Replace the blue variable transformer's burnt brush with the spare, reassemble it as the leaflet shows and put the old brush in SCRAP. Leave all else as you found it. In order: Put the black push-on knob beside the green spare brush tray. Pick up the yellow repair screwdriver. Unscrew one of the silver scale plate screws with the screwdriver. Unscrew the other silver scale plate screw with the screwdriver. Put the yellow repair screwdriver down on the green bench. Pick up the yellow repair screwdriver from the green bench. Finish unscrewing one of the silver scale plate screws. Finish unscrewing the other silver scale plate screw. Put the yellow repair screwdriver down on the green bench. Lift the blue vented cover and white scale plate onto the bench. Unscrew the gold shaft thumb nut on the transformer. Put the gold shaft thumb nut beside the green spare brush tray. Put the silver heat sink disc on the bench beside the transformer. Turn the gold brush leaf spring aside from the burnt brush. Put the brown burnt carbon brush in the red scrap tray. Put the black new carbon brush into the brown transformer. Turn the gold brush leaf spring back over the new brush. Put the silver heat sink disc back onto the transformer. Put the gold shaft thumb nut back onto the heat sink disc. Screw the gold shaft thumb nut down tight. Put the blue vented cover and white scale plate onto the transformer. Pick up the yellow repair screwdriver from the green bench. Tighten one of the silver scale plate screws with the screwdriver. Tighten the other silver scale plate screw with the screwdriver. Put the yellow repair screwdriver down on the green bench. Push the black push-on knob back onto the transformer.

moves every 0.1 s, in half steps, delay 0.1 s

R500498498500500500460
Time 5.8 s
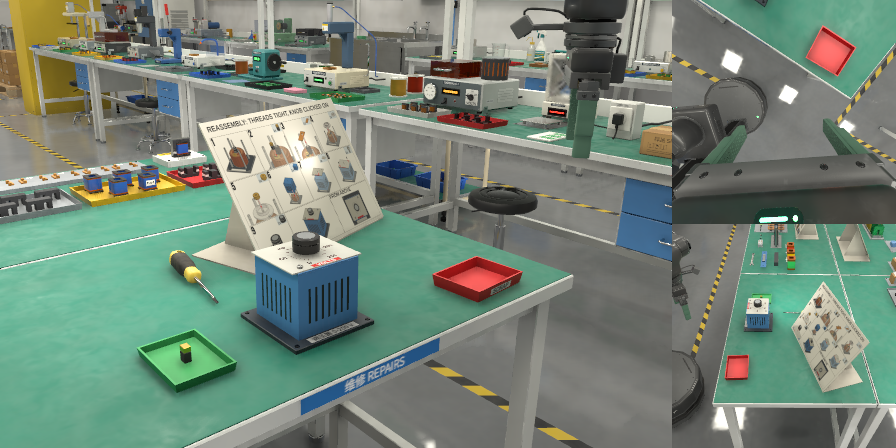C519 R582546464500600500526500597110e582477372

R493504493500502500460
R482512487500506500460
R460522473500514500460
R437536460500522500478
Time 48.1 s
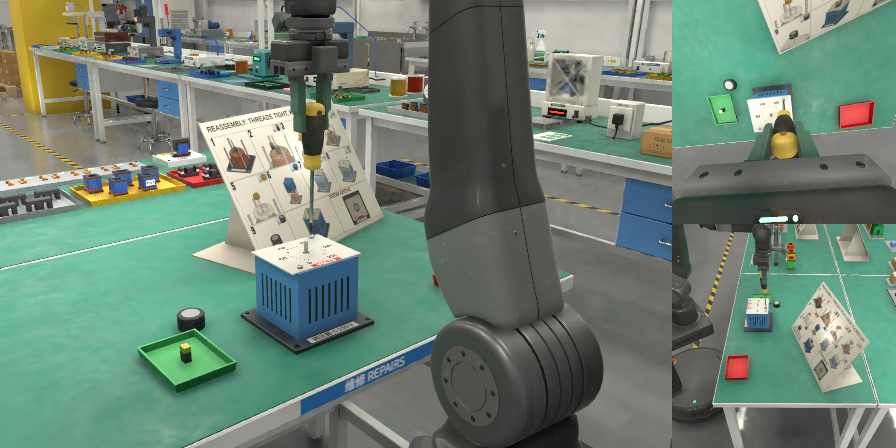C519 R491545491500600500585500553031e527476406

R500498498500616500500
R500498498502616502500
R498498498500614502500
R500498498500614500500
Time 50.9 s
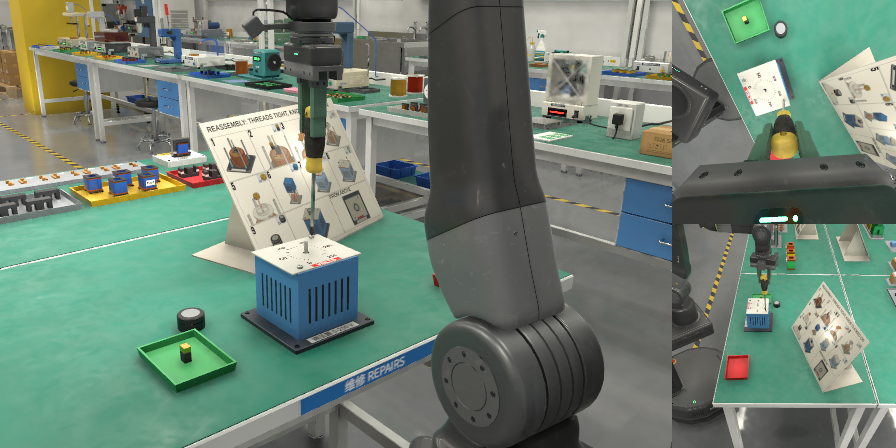C519 R492547491500600499447501585031e527477407

R498510500504378501500
R498510500502378500500
R498510502502382500500
R498510502502408500500
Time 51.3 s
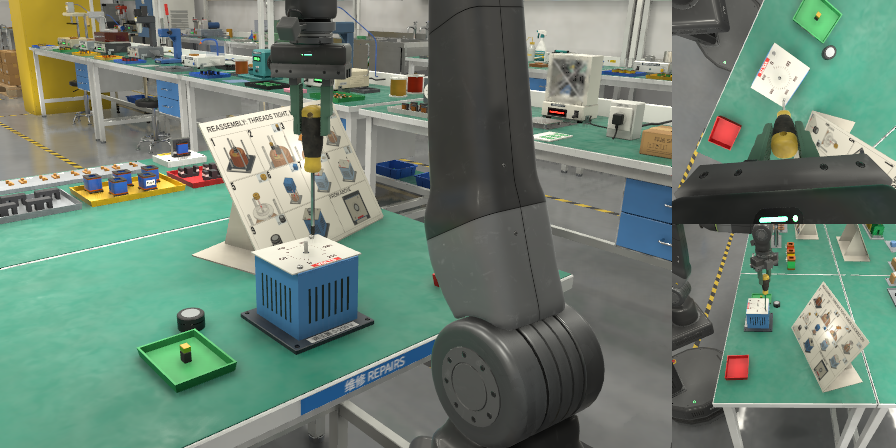C519 R491547491500600500401500512031e527477407

R498510500502438500500
R498510500502468500500
hold
hold
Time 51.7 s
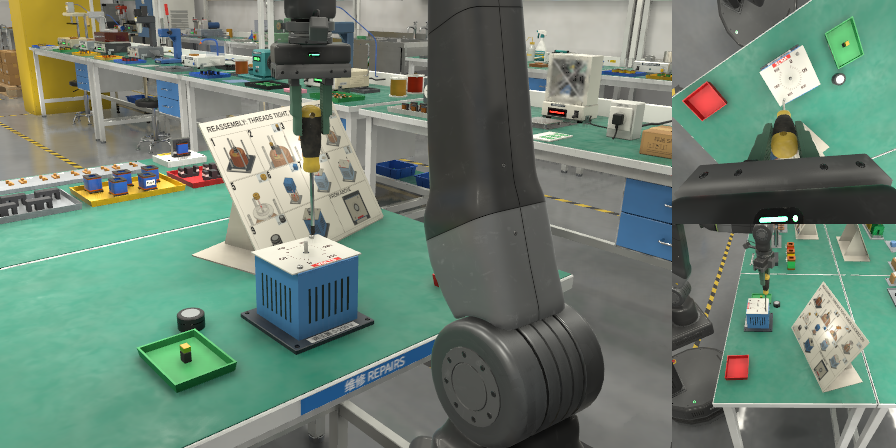C519 R491547491500600500403500474031e527477407

R500502500502504502500
R500494500502516502500
R500488498502554500500
R500486498500592500500
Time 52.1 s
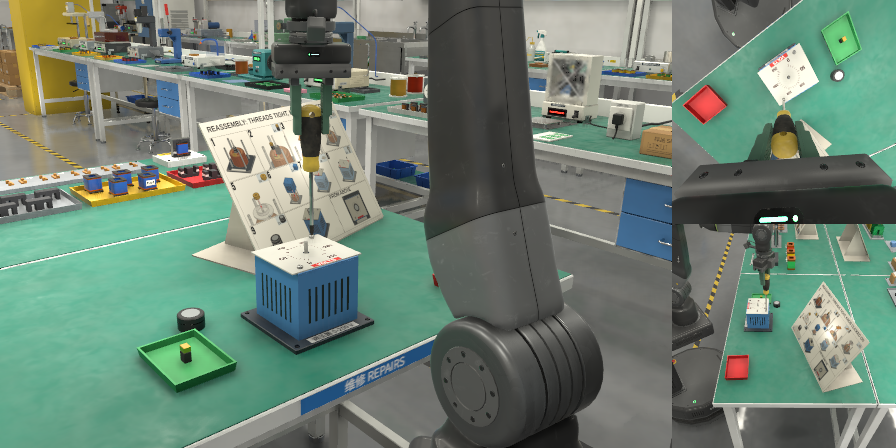C519 R491546491499600500401500484031e527477406

R500492498500610500500
R503498496500614500500
R501498496500614500500
R501498496500614500500
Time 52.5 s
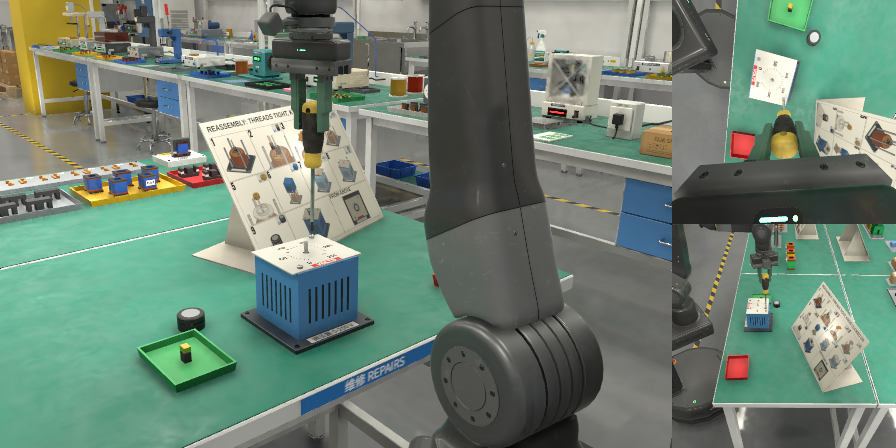C519 R491545491500600501421500561031e527476406

R501498496500614500500
R501498496500614502500
R501498496500616502500
R500498498500616500500
